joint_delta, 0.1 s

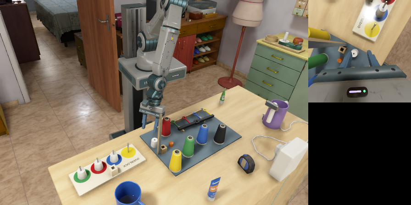R joints 2 40 -25 124 -110 -6 -36, 482 -211 116, 20 -25 -95, -79 -62 0, 47. Torso joints 599. Base. Camera 1194 -601 839, -71 41 -58, 48 88 3

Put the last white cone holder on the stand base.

R462522490484502486523500 B500500500
